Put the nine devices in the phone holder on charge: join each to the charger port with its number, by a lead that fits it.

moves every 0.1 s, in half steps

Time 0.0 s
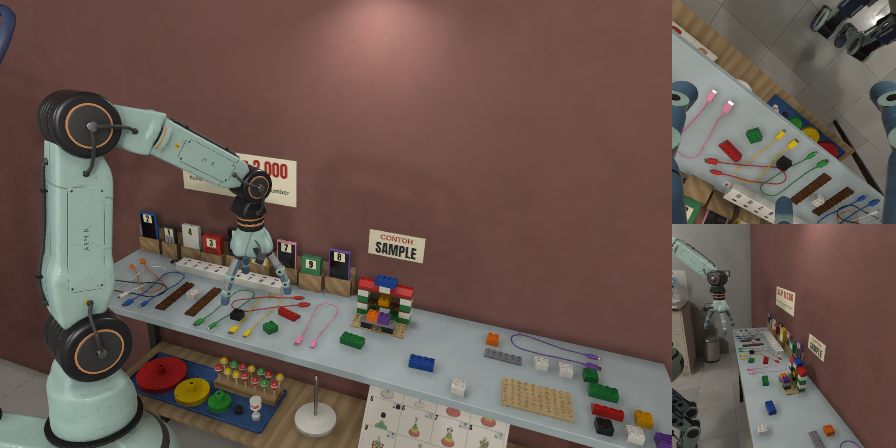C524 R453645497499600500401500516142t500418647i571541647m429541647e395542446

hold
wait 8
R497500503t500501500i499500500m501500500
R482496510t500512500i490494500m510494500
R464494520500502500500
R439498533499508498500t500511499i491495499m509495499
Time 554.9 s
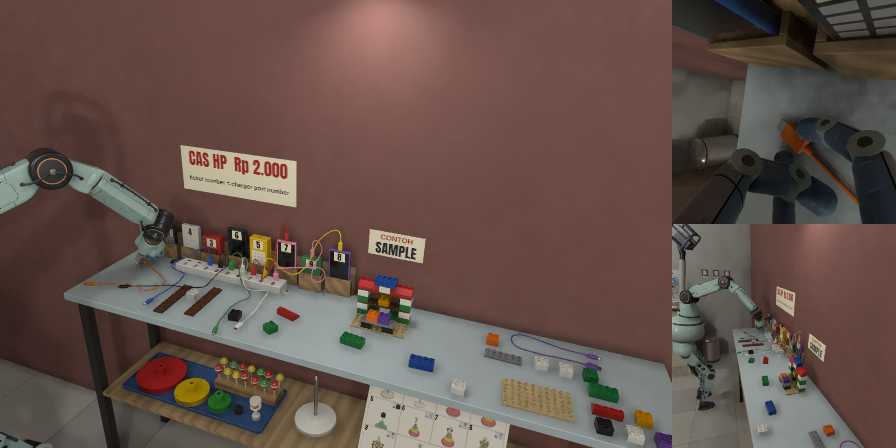C524 R335701636453572551548569446030t500528603i518510647m482510647e309599566

R500510503
hold
hold
hold
R500502500500496500500
R501504502500494500500
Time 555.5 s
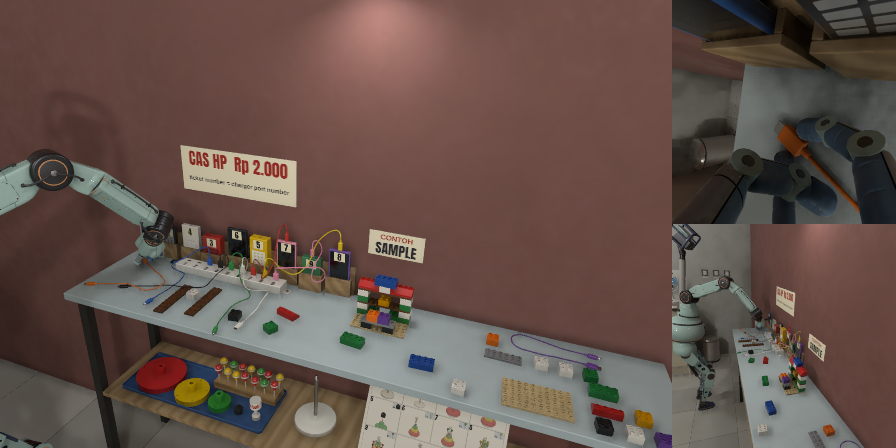C524 R334702636453572551549569447030t500528603i518510647m482510647e309600566

hold
hold
Ri501501500m499501500
hold
hold
Ri502501500
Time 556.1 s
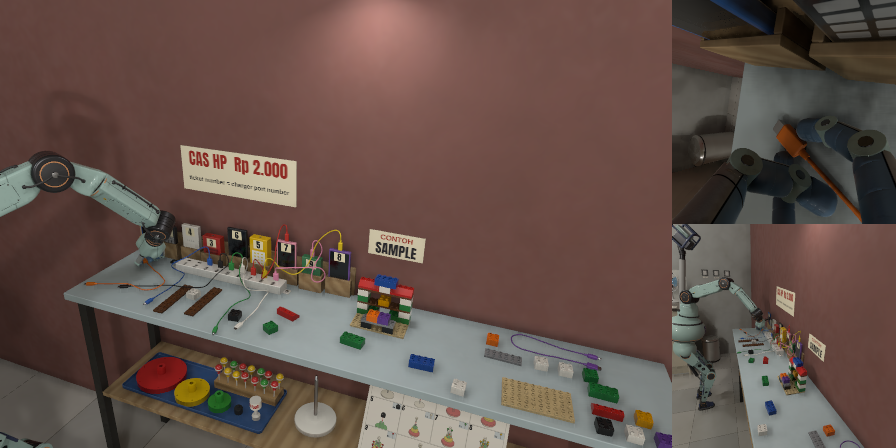C524 R335702636452572550550569448030t500528603i518510646m482510647e310601566

R500502500m499501500
Ri502501501m499502500
hold
Ri501501502m499503501
hold
Ri491496501m508497501
Ri490496501m510497501
Ri490497501
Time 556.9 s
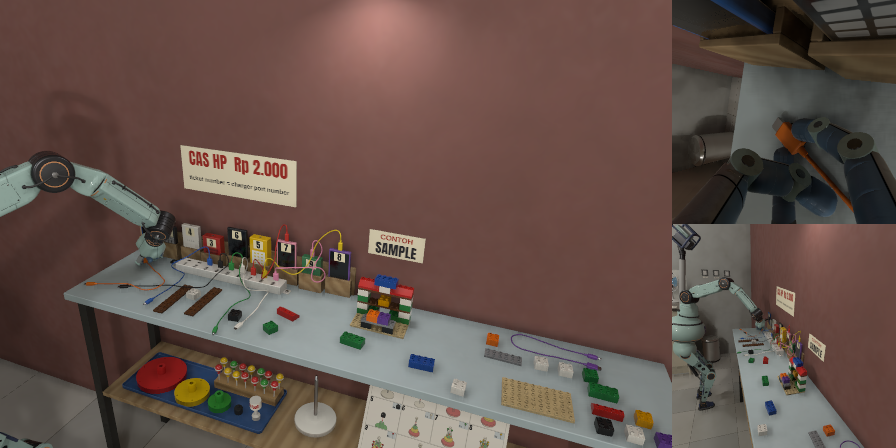C524 R335703636452572550550569447024t500528603i515507649m485508648e310601566

Ri488496499
Ri483496495
Ri481497491
Ri486501494m507500498
hold
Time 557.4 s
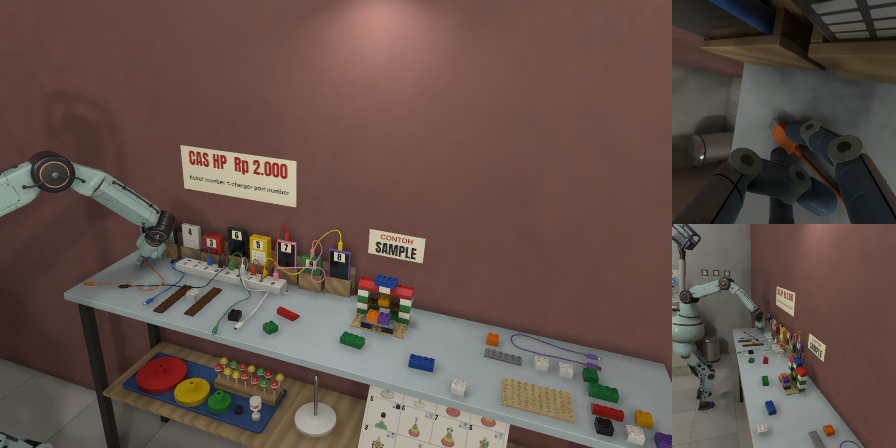C524 R335702636452572550550569447023t500528603i511504649m483506650e310601566

hold
hold
R498488497
R497472492503500498500
R499458481509494489500
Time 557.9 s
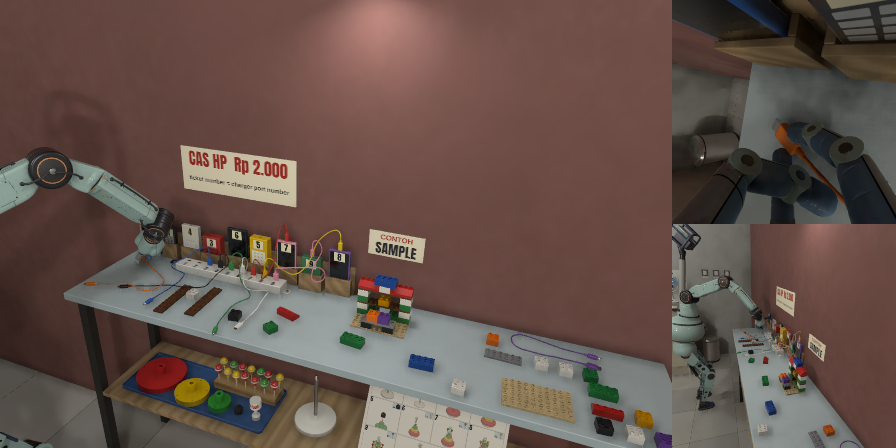C524 R334699635453572551551569449024t500528603i510506649m482509651e309599566

R501454470515484477500
R507458463519478469500
R513468463521476465500i501500498
R516476464519472462500
R518482467518472460500
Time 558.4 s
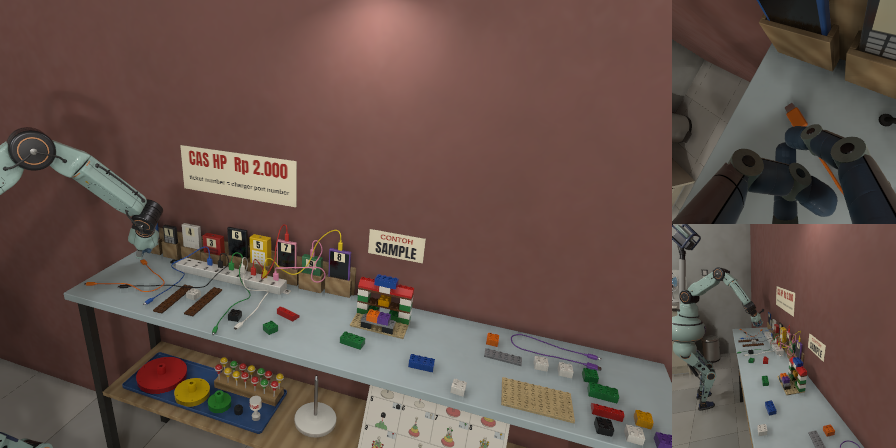C524 R338689626465575556580555475017t500528603i508506646m491507648e305584559

R518484470516472461500
R519486472515472459500t500500499
R521490475514472458500t500500498
R524490478512470459500
R525492480510470459500
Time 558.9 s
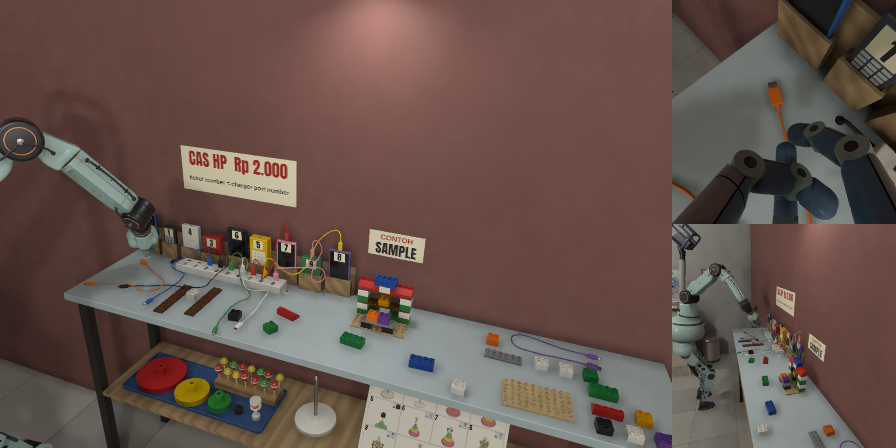C524 R344686619479578559597522505018t500528601i510506647m492507647e302577554

R525494480508470460500
R525494480507470458500t500500501
R524494482504470458500t500500502
R527496483504468458500
R528498484502468459500
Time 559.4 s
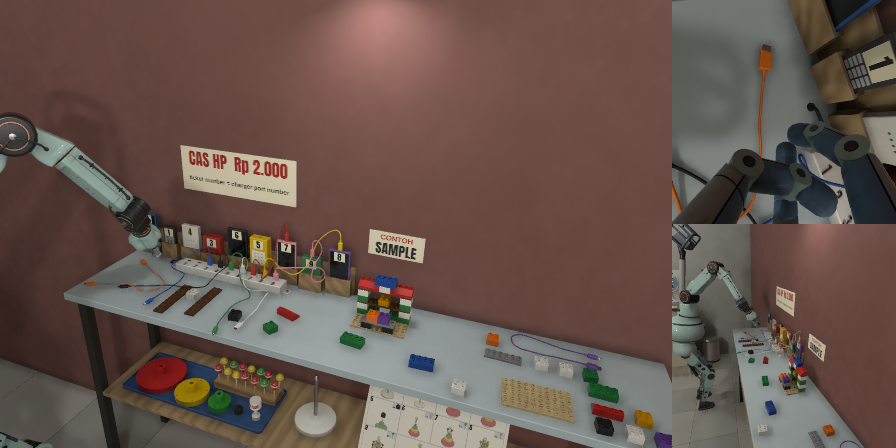C524 R351685614492580559593484534018t500528603i510506647m492507647e301573551

R531496485501470457500
R531494485498470457500t500500499
R531496488497468458500t500500498
R533496491495468459500
R534496493495470459500
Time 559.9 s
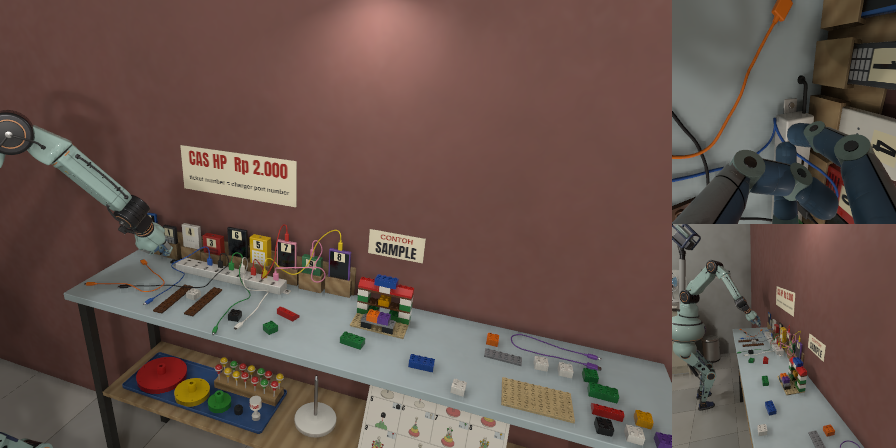C524 R360684610507581558565453559018t500528601i510506647m492507647e300571549

R537496493494468457500
R540496493492468459500t500500501
R541496495491470460500t500500502
R545496494489472461500
R548494498490474463500
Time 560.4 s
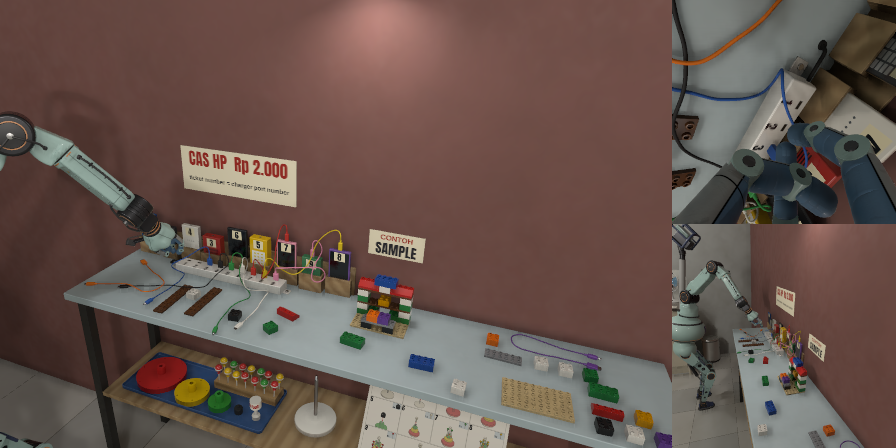C524 R372683609521581555525441577018t500528603i510506647m492507647e301572549

R544494500493480470500
R536496501497490482500t500500499
R520500500499496491500t500500498
R507500500
hold
hold
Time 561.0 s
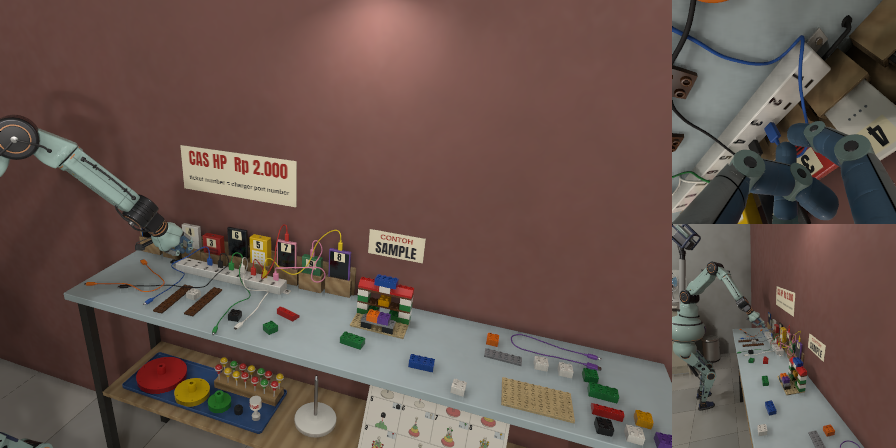C524 R379682609526579555512441580018t500528601i510506647m492507647e303574549

R482504498503508510500t500500501
R466508497505516521500t500500502
R459508498508522531500
R460508499510528537500
R466506500509532540500
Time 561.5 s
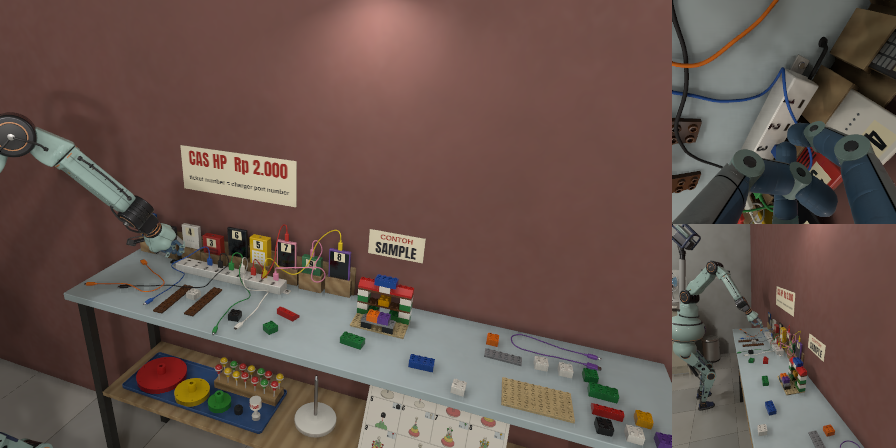C524 R370684608518581556537442572018t500528603i510506647m492507647e302572548

R467506502509530540500t500500499
R468504503509532540500t500500498
R471504504508532539500
R472502506507532540500
R472502506505532541500
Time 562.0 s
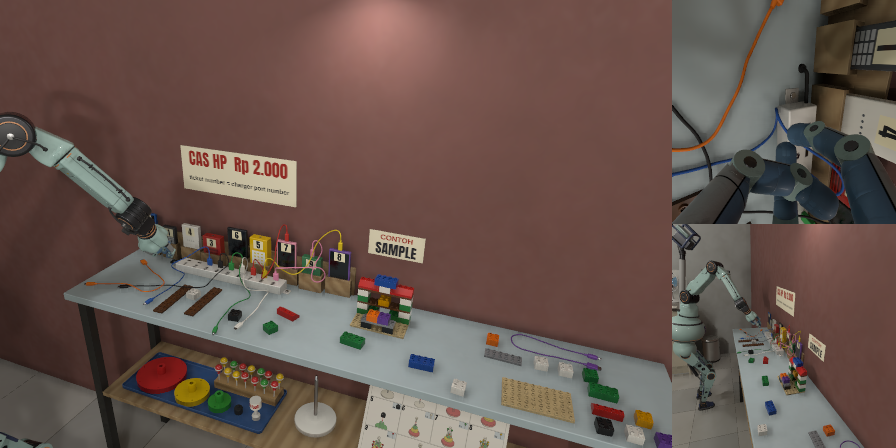C524 R362685609506581558575458551018t500528601i510506647m492507647e301572548

R475500506504530539500t500500501
R475500506504530539500t500500502
R476500508501530539500
R475500510499530540500
R477500512498532541500
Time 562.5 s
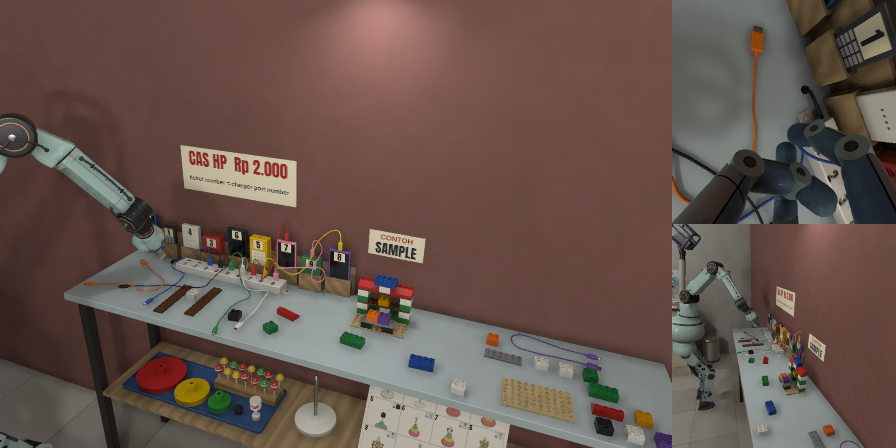C524 R354685612494580560596489525018t500528603i510506647m492507647e302573549

R477500512498532541500t500500499
R478498514497530540500t500500498
R479498515495530541500
R479498515495530541500
R479500515493530542500
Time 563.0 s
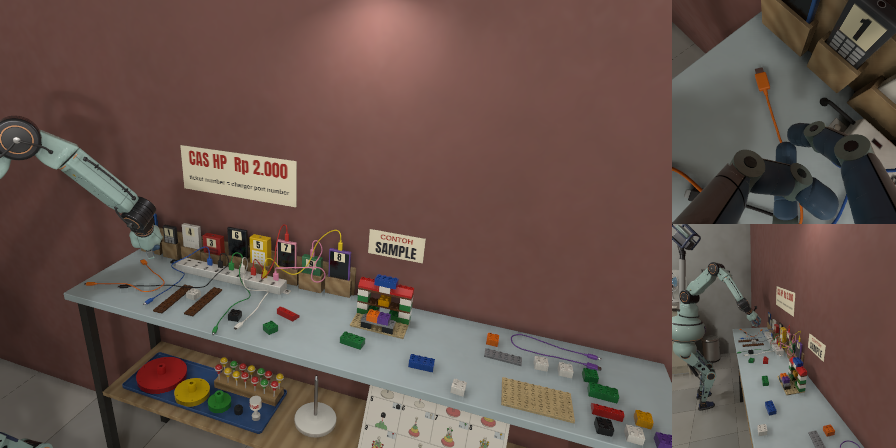C524 R348684615481578560596527495018t500528601i510506647m492507647e303575551

R480498517490530541500t500500501
R478500518489528540500t500500502
R480500520487528539500
R479502522485528541500
R479506525483528542500
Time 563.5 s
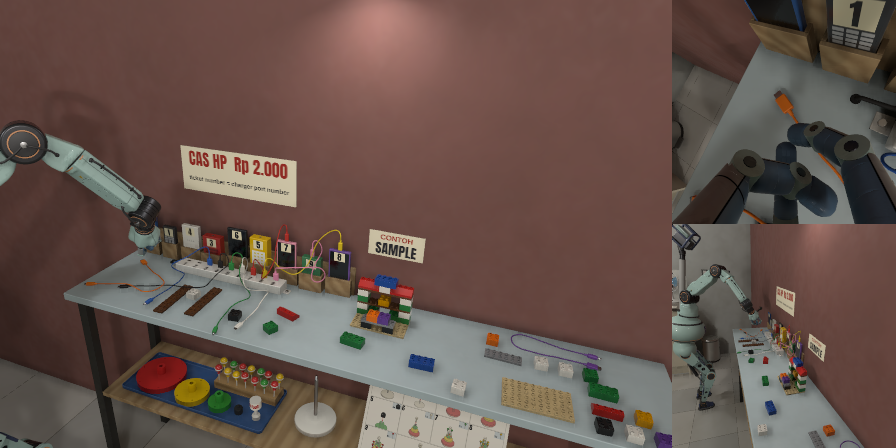C524 R342684621469575558574558466018t500528603i510506647m492507647e304579554

R480512527482526540500t500500499
R483518532483524537500t500500498
R483524535483520535500
R486526532490510520500
R490522527497502507500
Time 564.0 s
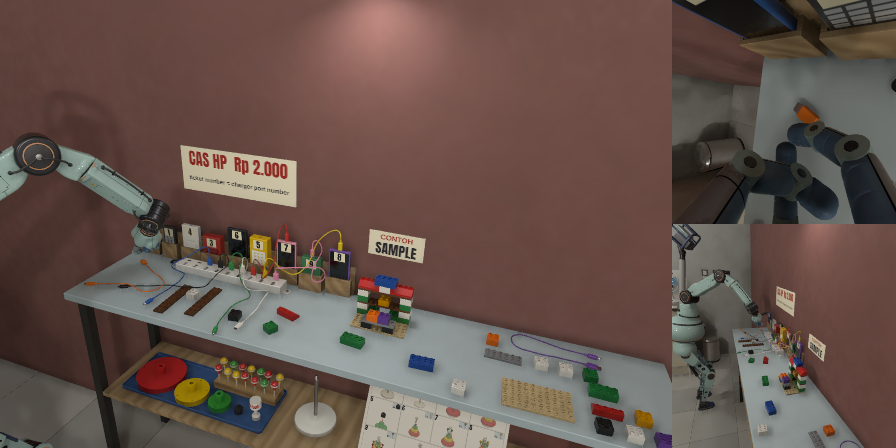C524 R337689629456572554546569444018t500528601i510506647m492507647e307588560

R495512516t500500501
Rt500500502
hold
hold
Ri510505500m490503499
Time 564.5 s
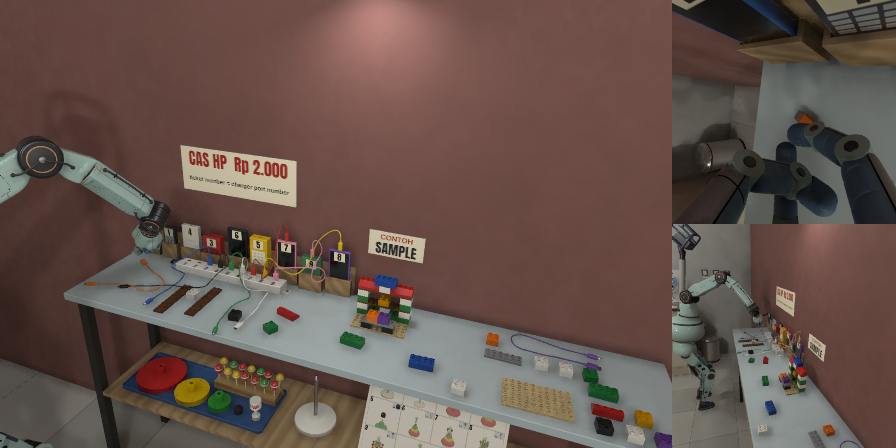C524 R336691631456572554546570445018t500528603i510506647m492507647e307590561

Rt500500499
Rt500500498m490504500
Rm494503500
hold
hold
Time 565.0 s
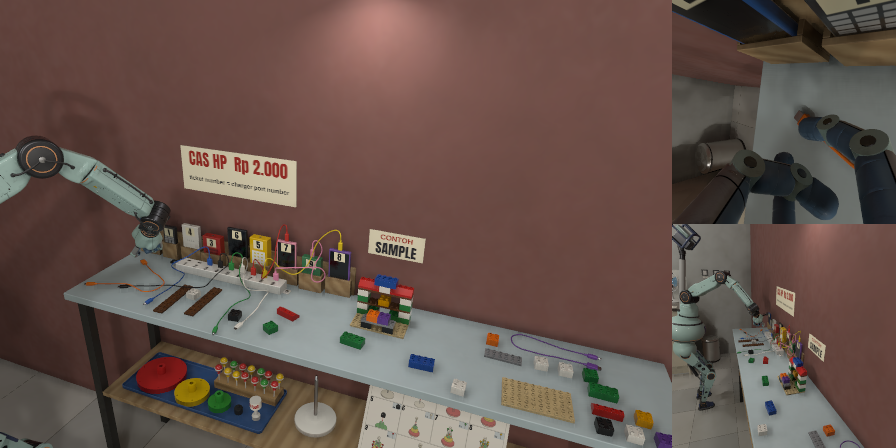C524 R336691631456572554546570445033t500528601i520511647m481511646e307590561

Rt500500501
Rt500500502
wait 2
R494520509498502501500
R490538520498504501500
R490544520
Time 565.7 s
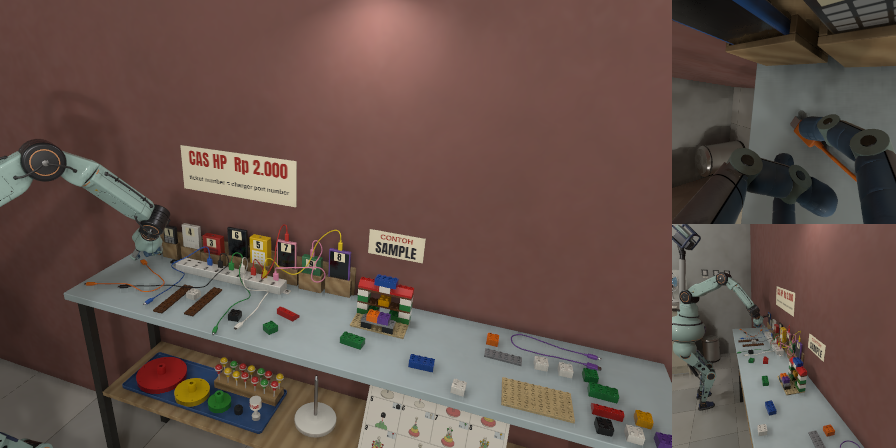C524 R335696633456572554544569443033t500528603i520511647m480511646e308592563

R492538513
R497530507
R498522501500502500500
R496514495499504498500
R492506489499506498500
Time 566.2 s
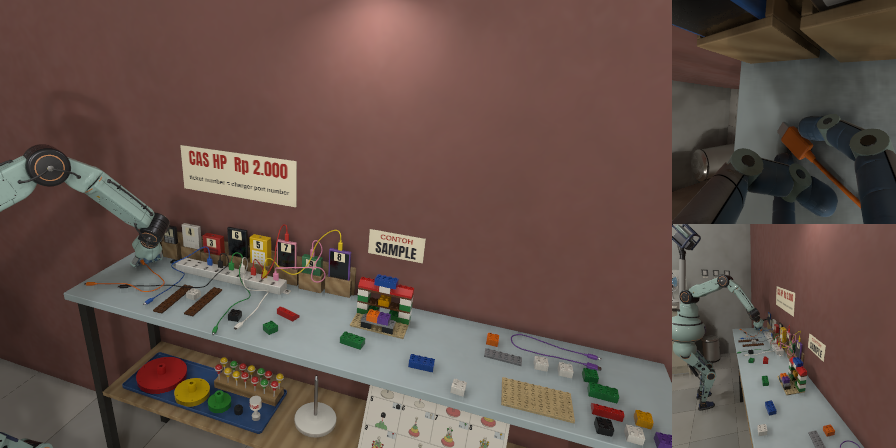C524 R334702634458572554544569442033t500528603i520511647m480511646e308597565

R486500481500508500500
R482500476500512500500i499502500m500501501
R480500472500514500500
R480500472500514500500
R482500476500512500500i500502500m499501500
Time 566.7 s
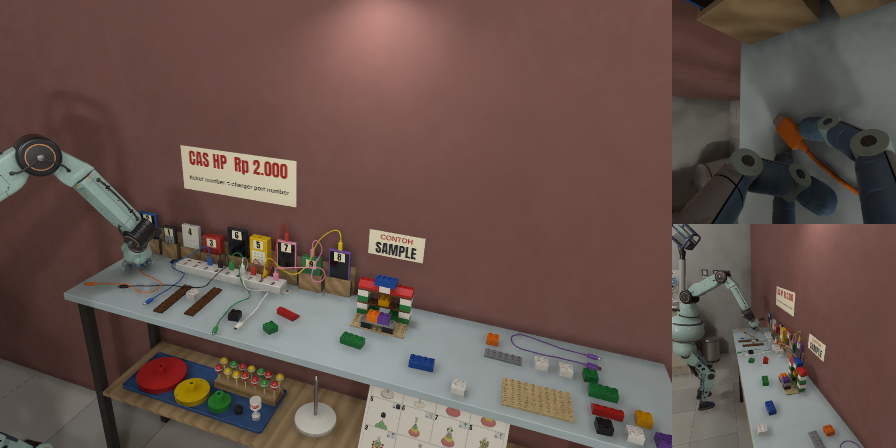C524 R329702627465572559537569438032t500528603i519511646m481511647e306589562

R484500482500508500500
R493496493500504500500i500502501m498502500
R501490502i501502501
R502478503i501500501m499500500
R501472502i500498500m501499500
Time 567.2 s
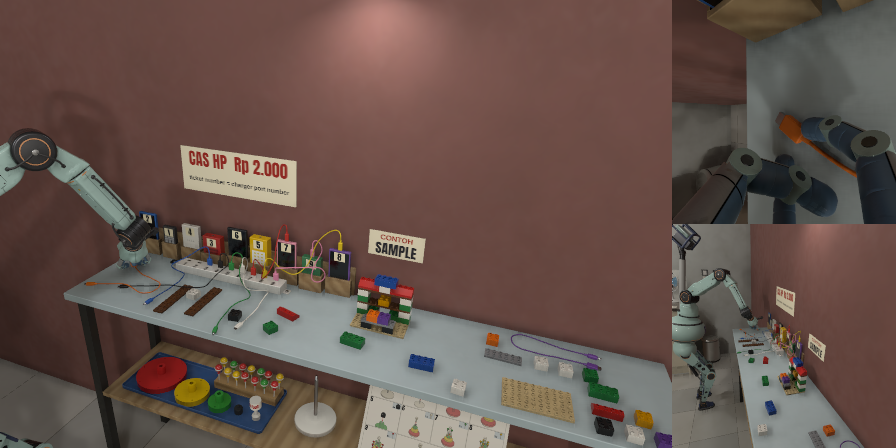C524 R328699626466572560535569437035t500528603i520513647m479512647e304585561

R500480500
hold
hold
R503492500494490495500t500490511i510506496m490506497
R506484498487480489500t500463526i508504485m492505486
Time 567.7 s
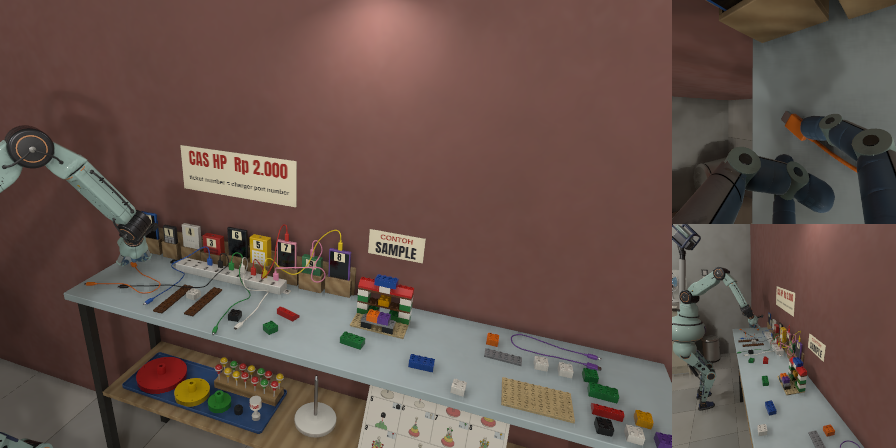C524 R328696626465575556540566437035t500524608i523513645m477513645e303583560

R506484495486478488500t500452528i507504486
R509490496486478488500i501501490m499501490
R511492495486478488500i495497497m505497497
R510492493486476488500t500490501i495497499m505497499
R508492494483476487500t500495500
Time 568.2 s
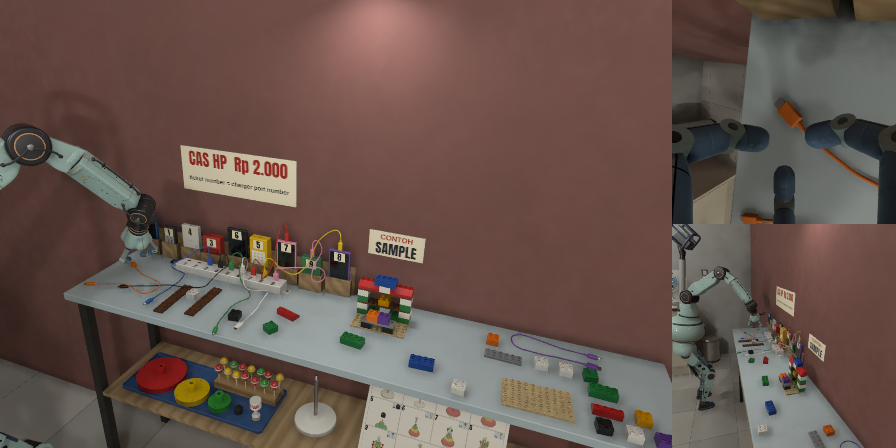C524 R331694624464585538561553440033t500478632i522513633m478513633e301582562

R509494496483478487500t500498500i496497500m504497500
R513492493486478488500t500501500
R514492492487478489500t500504500i499499499m501499499
R508496494493488493500t500507498i496498497m504498497
R502498499498496497500t500500499i497499499m503499499
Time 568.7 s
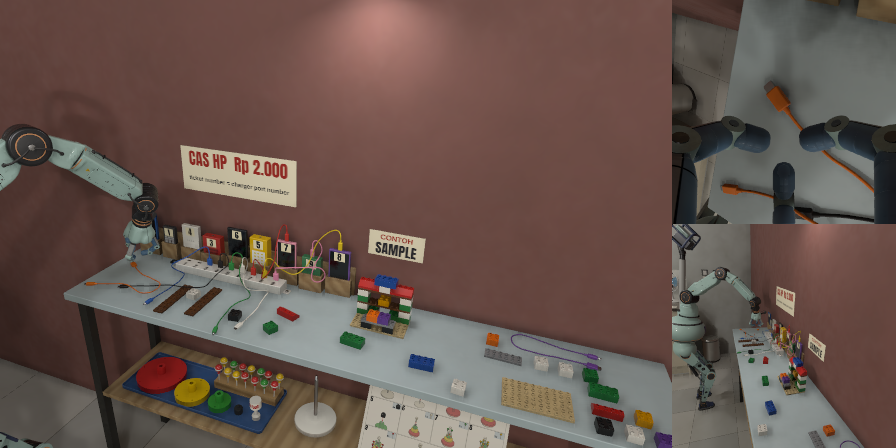C524 R334692622467591524574541446025t500481631i518510631m482511631e299583564

Rt500501498i494497497m507496497
R500500500t500498502i501501502m499500502
Rt500506503
Rt500504504
Rt500508500
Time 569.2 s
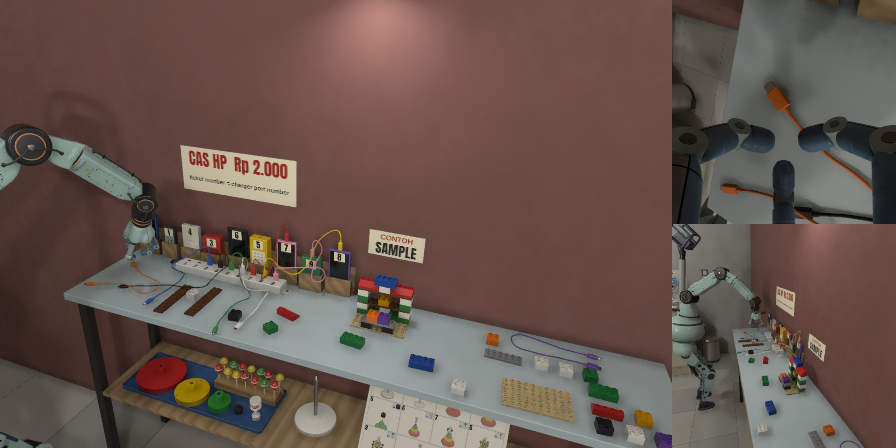C524 R334692622467591524574541447023t500484634i518511633m482510633e299583564

Rt500512495m499501500
Rt500512494
Rt500511494
Rt500511493
Rt500510493
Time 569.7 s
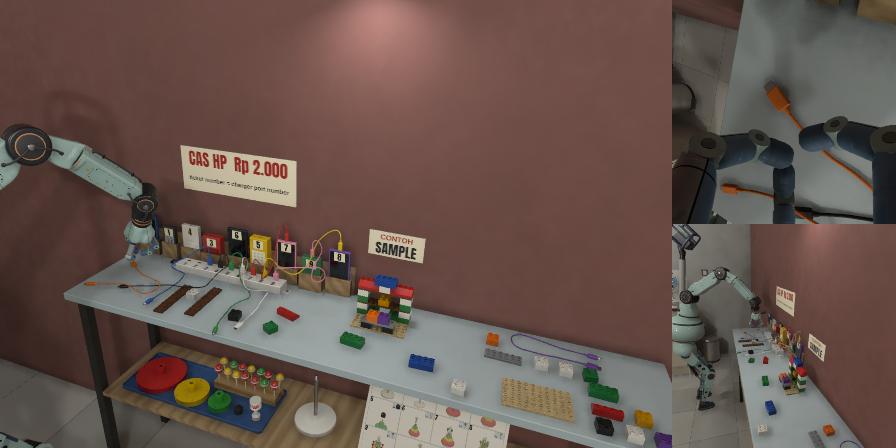C524 R334692622467591524574541447013t500501625i518511633m481511633e299583564

Rt500510492
Rt500510492
Rt500509492
Rt500509491
Rt500508491
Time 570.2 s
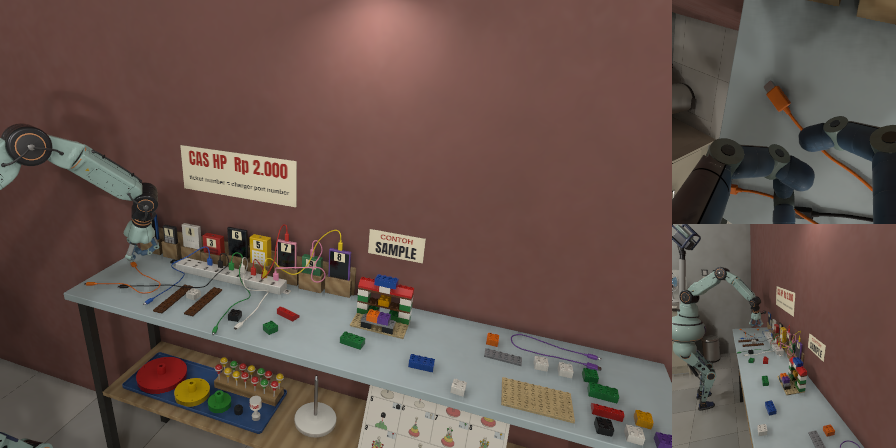C524 R334692622467591524574541447023t500515613i519511633m481511633e299583564

Rt500507493
Rt500507492
Rt500507492
Rt500506492
Rt500504494
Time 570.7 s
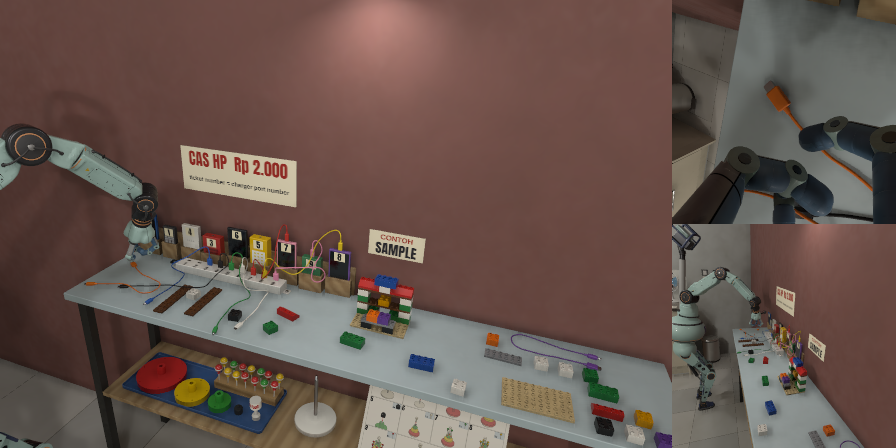C524 R334692622467591524574541447030t500526601i519511633m481511633e299583564

hold
Rt500501499
Rt500501501
hold
Rt500501502
Rt500501502
Rt500501502
hold
R500502503500502500500
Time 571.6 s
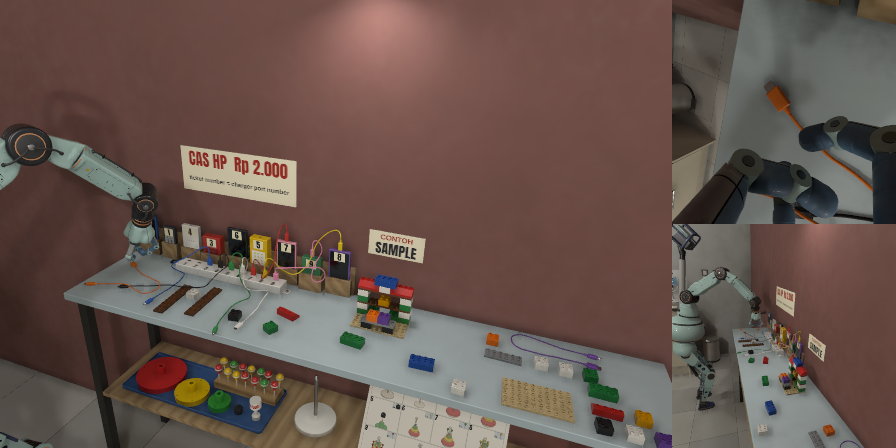C524 R334692622467591524574541447032t500529602i519511633m481511633e299583564

R489508513500514500500t500500499
R481518521500526500500t500499499
R479522525500532500500
R480524524500532500500
R479530522500528500500t500500501
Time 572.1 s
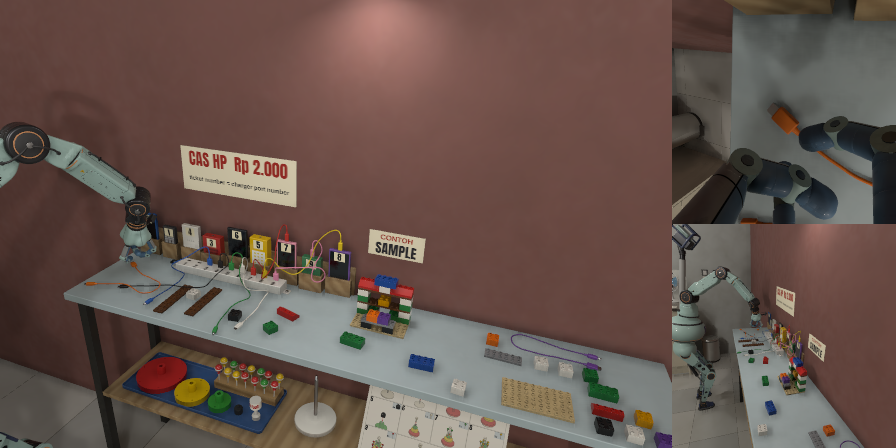C524 R329697627473591530561540431031t500528601i519511633m481511633e296582566

R481534521500522500500
R486534518500512500500
R491530511
R495524506t500500499
R497518502
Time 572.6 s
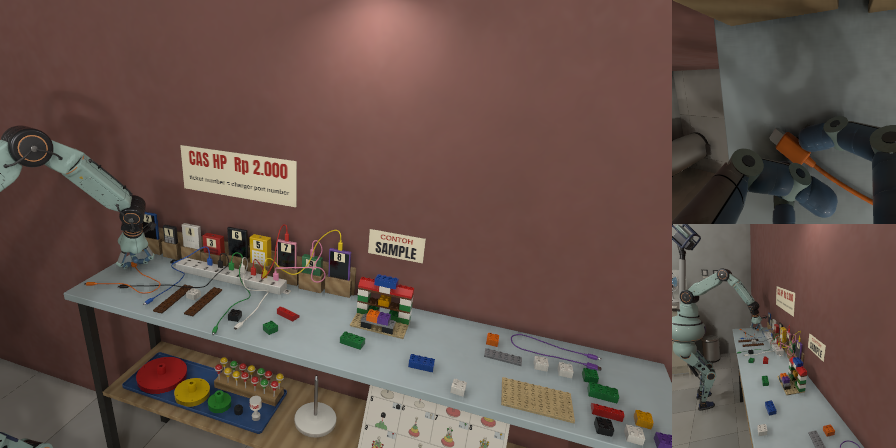C524 R326705631476592532553540425031t500528602i519511633m481511633e296586569

R498510501
R500504500t500500501
hold
hold
R500500500
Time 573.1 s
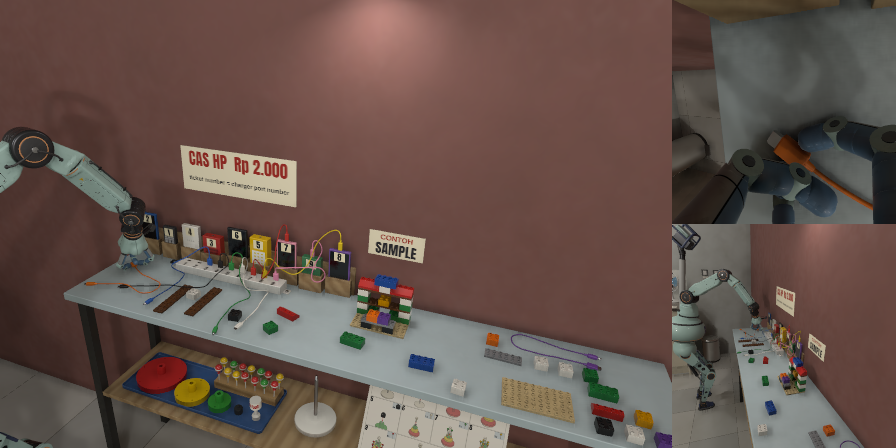C524 R326706631476592532553540425031t500528602i518510632m481510632e296586570

R500498500500502500500t500500498
R502496499
hold
hold
Rt500500501
Ri496498501m504498501
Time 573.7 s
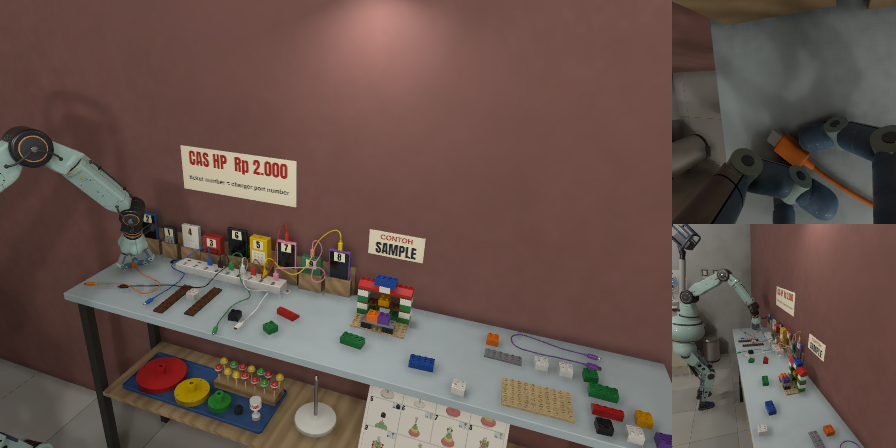C524 R326706631477592533553540425031t500528601i519511633m481511633e296586569

Rt500500502
Ri493496495m507496495
Ri493496495m507496495
Rt500500499i493496495m507496495
Rt500500498i492497495m508498495
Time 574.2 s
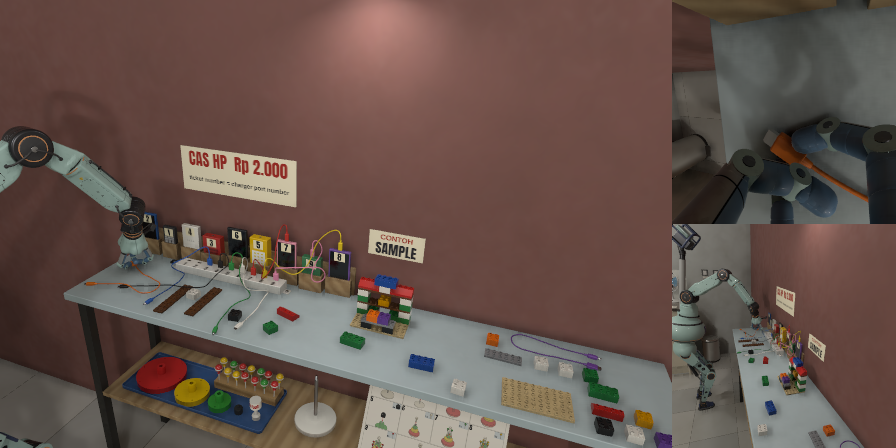C524 R326706631477592533553540425025t500528602i515506631m485506631e296586569

Ri492499495
hold
hold
Rt500499498
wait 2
R500486497502500499500
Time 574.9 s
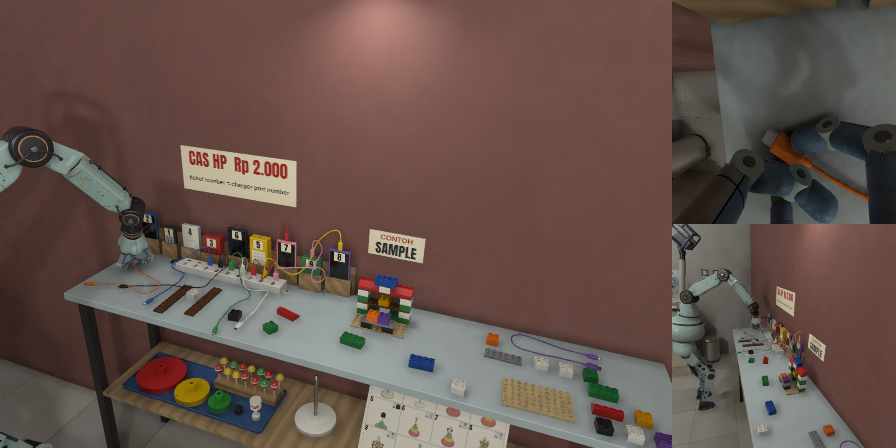C524 R326706631477592533553540425024t500527599i515506631m485506631e296586569

R505472494503500498500
R509458486507492493500
R515452479513482488500
R520454473520472483500
R524460468522464479500
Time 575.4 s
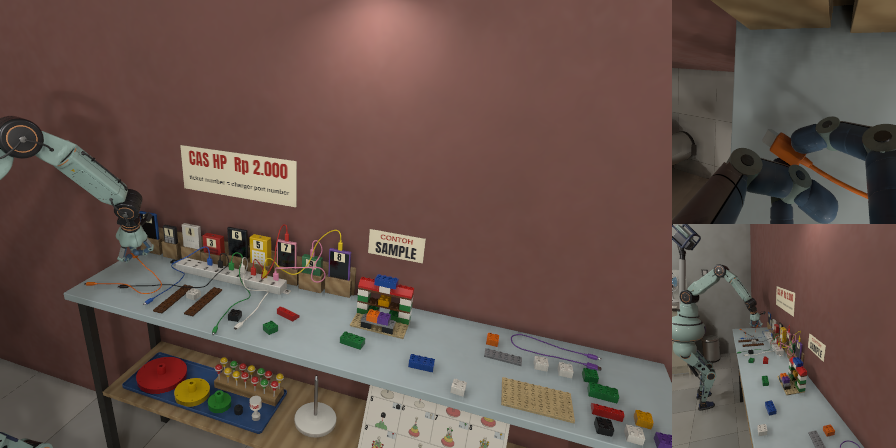C524 R330695627480590540565542437024t500527599i515506631m485506631e294577563

R525468470521462478500
R524474472521462475500
R526480474520462473500
R528482474519462472500
R528488477518464470500
